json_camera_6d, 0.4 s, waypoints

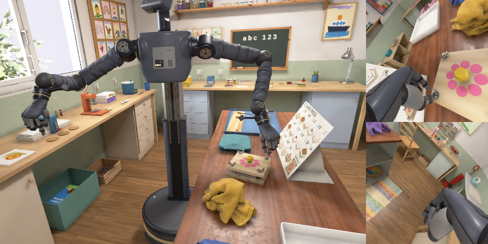R -583 42 953, 4 94 34, -11 34 -93, 0, tips 21 44 80, 17 48 125, 6 43 74, -10 40 66, -22 39 60. L 412 145 1122, 13 93 35, -26 -31 91, 3, tips 15 -34 125, 15 -60 126, 7 -44 74, -10 -40 66, -21 -39 59. Base. Camera 629, -5 -94 -34
{"right": {"position": [-0.583, 0.042, 0.953], "rotation": [0.993, -0.001, -0.115, -0.108, 0.341, -0.934], "gripper": 0.000, "thumb": [0.021, 0.044, 0.080], "index": [0.017, 0.048, 0.125], "middle": [0.006, 0.043, 0.074], "ring": [-0.010, 0.040, 0.066], "little": [-0.022, 0.039, 0.060]}, "left": {"position": [0.412, 0.145, 1.122], "rotation": [-0.959, 0.206, -0.197, -0.255, -0.315, 0.914], "gripper": 0.003, "thumb": [0.015, -0.034, 0.125], "index": [0.015, -0.060, 0.126], "middle": [0.007, -0.044, 0.074], "ring": [-0.010, -0.040, 0.066], "little": [-0.021, -0.039, 0.059]}, "base": [0.000, 0.000, 0.000]}

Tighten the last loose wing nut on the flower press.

{"right": {"position": [-0.583, 0.042, 0.953], "rotation": [0.995, -0.010, -0.103, -0.093, 0.337, -0.937], "gripper": 0.000, "thumb": [0.021, 0.044, 0.080], "index": [0.017, 0.048, 0.125], "middle": [0.006, 0.044, 0.074], "ring": [-0.010, 0.040, 0.067], "little": [-0.022, 0.039, 0.060]}, "left": {"position": [0.413, 0.166, 1.129], "rotation": [-0.961, 0.206, -0.187, -0.246, -0.315, 0.917], "gripper": 0.003, "thumb": [0.015, -0.033, 0.125], "index": [0.015, -0.061, 0.126], "middle": [0.007, -0.044, 0.074], "ring": [-0.010, -0.041, 0.065], "little": [-0.021, -0.039, 0.060]}, "base": [0.000, 0.000, -0.001]}
